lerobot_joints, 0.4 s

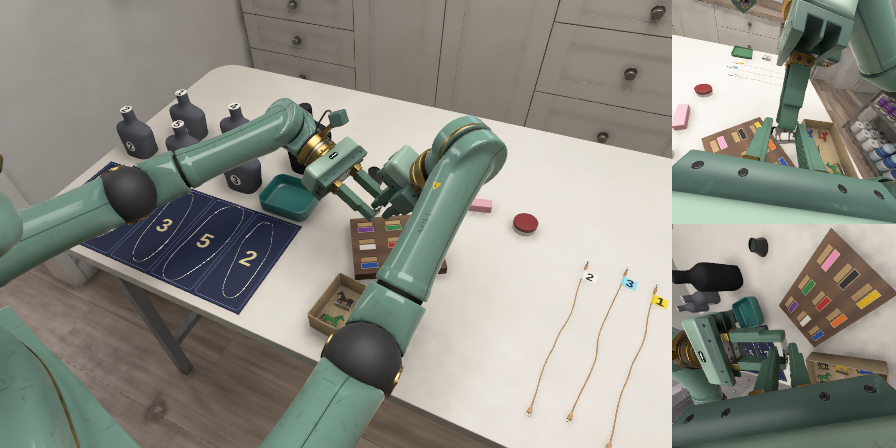R joints 77 -10 3 57 151 149 -43, 649 -43 153, -1 60 -80, 8 -80 -60, 14. L joints 81 12 -54 51 138 -82 134, 650 -25 145, -4 -92 -40, -100 4 2, 32. Torso joints 228. Camera 199 -340 705, 50 45 -74, 62 -79 -6
{"right_j1.pos": 76.9, "right_j2.pos": -10.5, "right_j3.pos": 3.4, "right_j4.pos": 57.1, "right_j5.pos": 150.9, "right_j6.pos": 148.5, "right_j7.pos": -43.0, "right_grip.pos": 13, "left_j1.pos": 80.9, "left_j2.pos": 12.1, "left_j3.pos": -53.9, "left_j4.pos": 50.6, "left_j5.pos": 138.5, "left_j6.pos": -82.5, "left_j7.pos": 133.8, "left_grip.pos": 29, "t1.pos": 227.9}

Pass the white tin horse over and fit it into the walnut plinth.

{"right_j1.pos": 76.7, "right_j2.pos": -10.9, "right_j3.pos": 3.7, "right_j4.pos": 57.1, "right_j5.pos": 150.7, "right_j6.pos": 147.9, "right_j7.pos": -42.8, "right_grip.pos": 0, "left_j1.pos": 80.9, "left_j2.pos": 12.1, "left_j3.pos": -53.9, "left_j4.pos": 50.6, "left_j5.pos": 138.5, "left_j6.pos": -82.5, "left_j7.pos": 133.8, "left_grip.pos": 25, "t1.pos": 227.9}
